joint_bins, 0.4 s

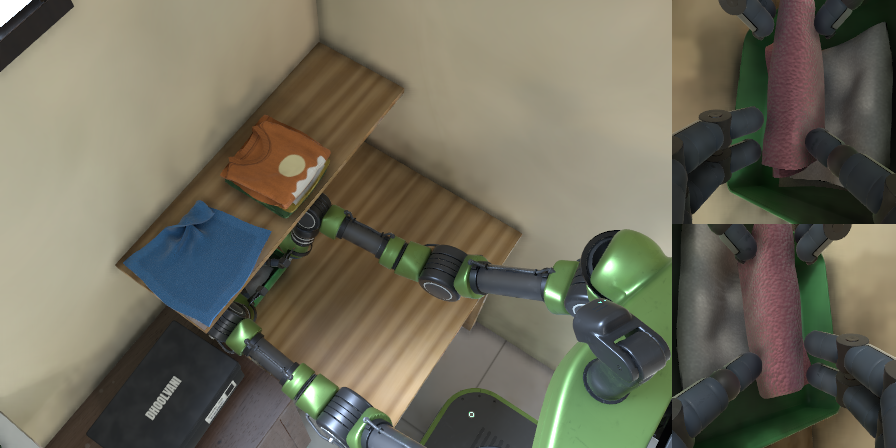R joints -8 44 54 23 -88 -14, 813 -18 882, 66 53 -54, 63 0 78, 27, tips 0 -23 145, 12 21 146, -12 21 147. L joints -3 43 55 24 -91 -19, 814 71 882, 66 -53 -53, -63 0 -78, 27, tips 0 22 145, 12 -21 146, -12 -22 146. Torso joints 551. Base. Camera 190 400 2493, 28 -34 -90, -81 -58 -4

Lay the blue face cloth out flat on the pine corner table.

128 127 130 128 128 128 53 128 129 128 128 127 128 128 127 128 128 127 130 128 128 128 53 128 127 128 128 129 128 128 129 128 128 128 128 128
